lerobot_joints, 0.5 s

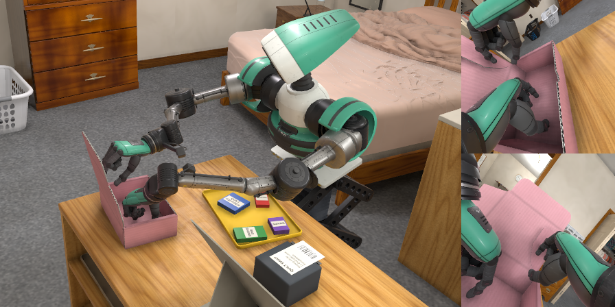R joints 89 27 -72 91 5 -63 72, 742 -40 931, 65 3 -76, 76 1 65, 22, tips 15 20 125, 16 69 125, 6 43 74, -10 40 66, -21 39 60. L joints 93 15 -55 43 88 -78 -52, 696 69 837, -2 -1 -100, -29 96 -1, 36, tips 15 -12 124, 15 -82 125, 6 -43 74, -10 -40 66, -22 -40 59. Torso joints 132. Base. Camera 1216 1119 1717, -53 -69 -49, -82 57 7
{"right_j1.pos": 88.9, "right_j2.pos": 26.8, "right_j3.pos": -71.8, "right_j4.pos": 90.6, "right_j5.pos": 4.8, "right_j6.pos": -62.5, "right_j7.pos": 72.2, "right_grip.pos": 23, "right_thumb_x.pos": 14.6, "right_thumb_y.pos": 19.5, "right_thumb_z.pos": 124.7, "right_index_x.pos": 15.7, "right_index_y.pos": 69.4, "right_index_z.pos": 124.8, "right_middle_x.pos": 6.2, "right_middle_y.pos": 43.5, "right_middle_z.pos": 74.2, "right_ring_x.pos": -9.8, "right_ring_y.pos": 40.0, "right_ring_z.pos": 65.9, "right_little_x.pos": -21.5, "right_little_y.pos": 38.9, "right_little_z.pos": 59.8, "left_j1.pos": 93.0, "left_j2.pos": 14.6, "left_j3.pos": -55.4, "left_j4.pos": 42.8, "left_j5.pos": 88.2, "left_j6.pos": -77.9, "left_j7.pos": -51.9, "left_grip.pos": 37, "left_thumb_x.pos": 14.7, "left_thumb_y.pos": -12.1, "left_thumb_z.pos": 123.9, "left_index_x.pos": 14.7, "left_index_y.pos": -82.2, "left_index_z.pos": 125.2, "left_middle_x.pos": 6.4, "left_middle_y.pos": -43.3, "left_middle_z.pos": 74.0, "left_ring_x.pos": -9.8, "left_ring_y.pos": -40.2, "left_ring_z.pos": 65.9, "left_little_x.pos": -21.5, "left_little_y.pos": -39.5, "left_little_z.pos": 59.2, "t1.pos": 131.6, "forward.pos": 0.0, "left.pos": 0.0, "turn_left.pos": 0.0}

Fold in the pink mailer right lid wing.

{"right_j1.pos": 89.8, "right_j2.pos": 32.7, "right_j3.pos": -70.8, "right_j4.pos": 105.6, "right_j5.pos": 11.9, "right_j6.pos": -73.6, "right_j7.pos": 70.6, "right_grip.pos": 26, "right_thumb_x.pos": 14.7, "right_thumb_y.pos": 19.6, "right_thumb_z.pos": 124.7, "right_index_x.pos": 15.1, "right_index_y.pos": 76.5, "right_index_z.pos": 125.7, "right_middle_x.pos": 6.2, "right_middle_y.pos": 43.6, "right_middle_z.pos": 74.4, "right_ring_x.pos": -9.9, "right_ring_y.pos": 40.0, "right_ring_z.pos": 65.9, "right_little_x.pos": -21.3, "right_little_y.pos": 38.9, "right_little_z.pos": 59.8, "left_j1.pos": 91.8, "left_j2.pos": 14.4, "left_j3.pos": -55.5, "left_j4.pos": 41.4, "left_j5.pos": 88.2, "left_j6.pos": -77.1, "left_j7.pos": -53.2, "left_grip.pos": 47, "left_thumb_x.pos": 17.1, "left_thumb_y.pos": -5.1, "left_thumb_z.pos": 124.7, "left_index_x.pos": 14.8, "left_index_y.pos": -87.0, "left_index_z.pos": 125.3, "left_middle_x.pos": 6.4, "left_middle_y.pos": -43.3, "left_middle_z.pos": 73.9, "left_ring_x.pos": -9.9, "left_ring_y.pos": -40.2, "left_ring_z.pos": 65.8, "left_little_x.pos": -21.2, "left_little_y.pos": -39.5, "left_little_z.pos": 58.8, "t1.pos": 130.3, "forward.pos": 0.0, "left.pos": 0.0, "turn_left.pos": 0.0}
